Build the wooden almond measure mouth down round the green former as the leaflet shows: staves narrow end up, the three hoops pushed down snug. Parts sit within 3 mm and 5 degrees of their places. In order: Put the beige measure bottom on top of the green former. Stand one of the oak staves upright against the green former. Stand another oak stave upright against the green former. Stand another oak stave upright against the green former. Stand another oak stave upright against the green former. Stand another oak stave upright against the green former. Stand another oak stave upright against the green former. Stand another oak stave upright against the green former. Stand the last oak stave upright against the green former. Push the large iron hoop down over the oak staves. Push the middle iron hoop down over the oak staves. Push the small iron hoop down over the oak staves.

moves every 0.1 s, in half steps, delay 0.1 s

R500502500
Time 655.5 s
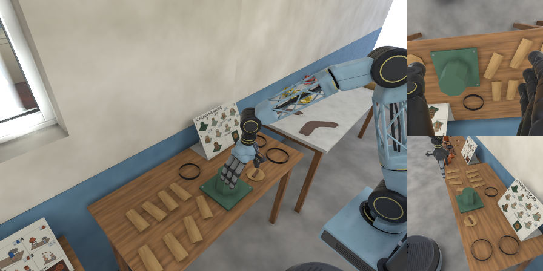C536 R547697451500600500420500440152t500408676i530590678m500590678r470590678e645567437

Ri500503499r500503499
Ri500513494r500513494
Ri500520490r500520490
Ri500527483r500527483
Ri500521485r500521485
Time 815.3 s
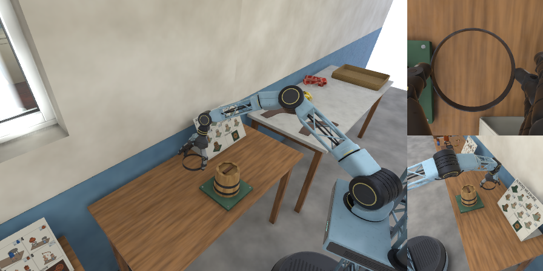C536 R489747528473594479430496571132t500418676i530598676m500573678r470599675e610637515

R578412443t500509502i500498501r500498501
R593434439
R605454438e589414482
R611478439
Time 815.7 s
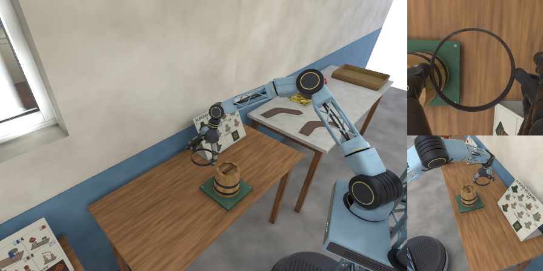C536 R504730518473594479430496571132t500418676i530596676m500573678r470595676e625615511

R610498441
R602514448
R588522454
R571526466e545482496
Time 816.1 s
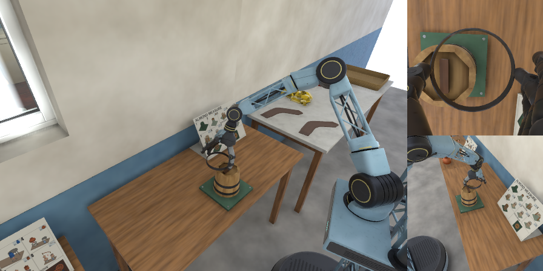C536 R526727506473594479430496571132t500418676i530596676m500573678r470595676e642601507

R551528474e530494502
R532522485e517500502
Re506498501
hold
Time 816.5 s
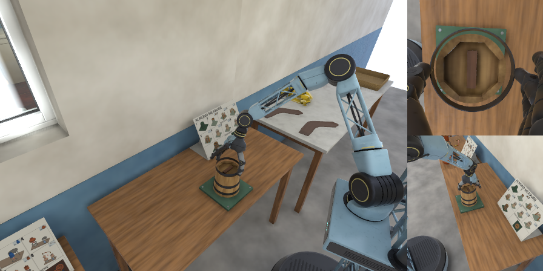C536 R537732501473594478430496571132t500418676i530596676m500573678r470595676e648598506

hold
hold
R498508499496500498500t500507502i500499500m500487502
R497514501t500506502m500489502
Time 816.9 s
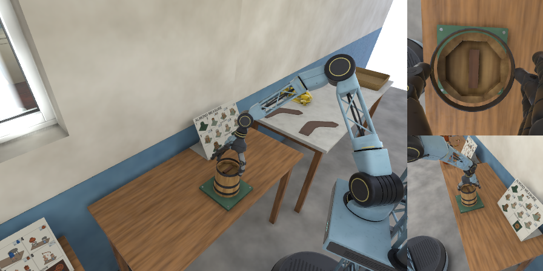C536 R538732501474594478430497571132t500418676i530596676m500573678r470595676e648598506

R496520503496500498500t500505501i500500499m500491501r500501499
R497520501t500505501i500503498m500493501r500503498
R501522498t500504501i500506497r500506497
R503524499i500507497m500494501r500507497
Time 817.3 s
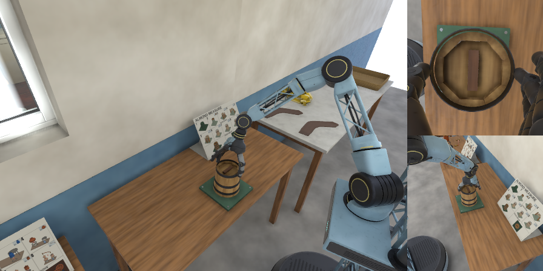C536 R537735501475594476429499571132t500417676i530595676m500573678r470595676e647601509

R502524501i500507497r500507497
R500522500i500506497r500506497
R500516500i500505497r500505497
R501512498t500504501i500504497m500495501r500504497
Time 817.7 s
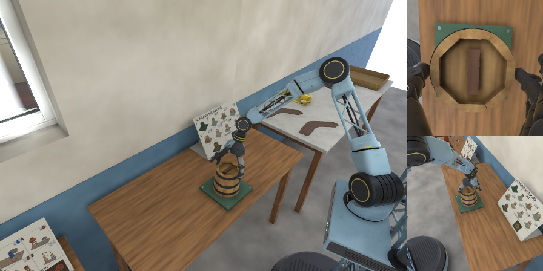C536 R537740501475594476429499571133t500417676i530603672m500573678r470604672e645603510

Ri500504498r500503498
R500506500
R500504500i500502499r500502499
Rr500502499
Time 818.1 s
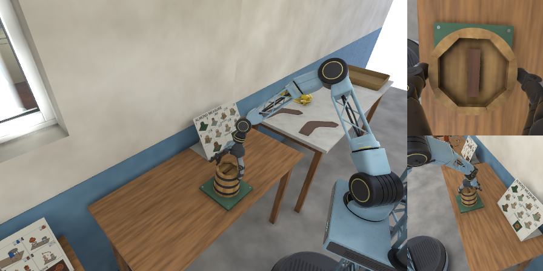C536 R537741501475594476430499571133t500418676i530609669m500574678r470608669e644604510

hold
Ri500501499
hold
Rt500502500m500497500
Rt500500501i500500501m500500501
Rt500499500i500499501m500501500
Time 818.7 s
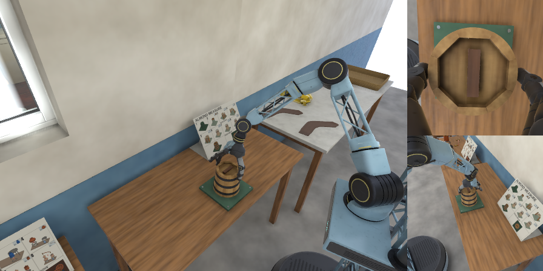C536 R537741501475594476429499571133t500418676i530610668m500574678r470610668e644604510

hold
Rt500499500m500501500
Rt500498500m500501500
Rt500495500i500502499m500505500r500501499
Rt500493500i500509494m500510500r500507495
Rt500495500i500511491m500509500r500511492
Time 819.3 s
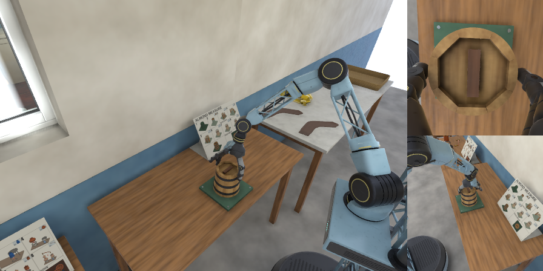C536 R537741501475594476430499571140t500414676i530609669m500577678r470610668e644604510

Rt500499500i500510492r500511492
Ri500508493r500508494
hold
Ri500503497r500502498
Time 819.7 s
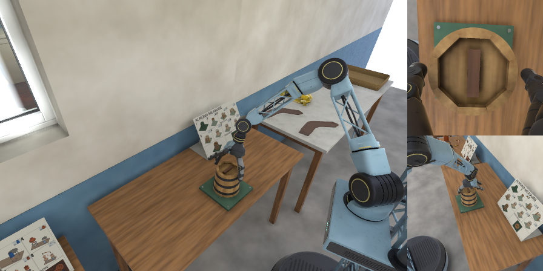C536 R537741501475594476430499571152t500411676i530621660m500587678r470622659e644604510

hold
R500500500i500501499r500501499
R502496501r500504497
R503488504
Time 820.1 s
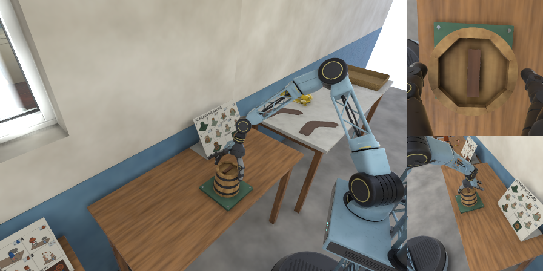C536 R537741501475594476430499571152t500411676i530624657m500587678r470622660e644604510

R508476506r500502498
R513458511
R517440515
R521420520e551462474
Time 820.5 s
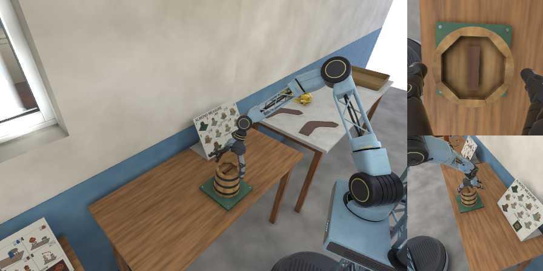C536 R539736502475594476430499571152t500411676i530624657m500587678r470625656e647601509

R526408524e557458471
R528404525e556458468
R525410521e548462471
R521428517e539472475
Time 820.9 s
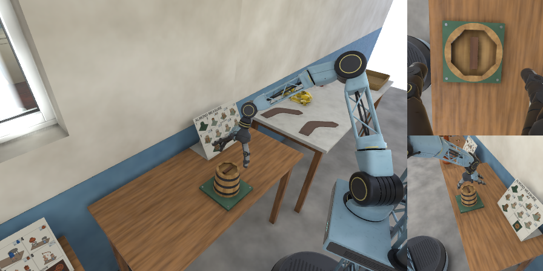C536 R544718507474594477430498571152t500411676i530624657m500587678r470625657e658593503

R515448514e527480482
R509470509e514490489
Re507496495
hold
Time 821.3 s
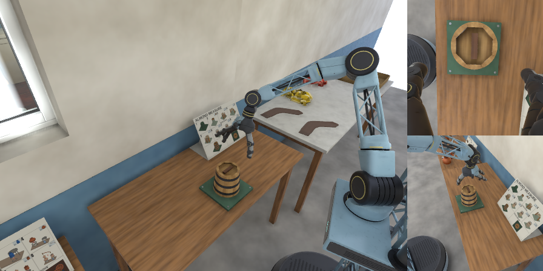C536 R547707510475594476430499571152t500411676i530624657m500587678r470625657e663589499

hold
hold
hold
hold
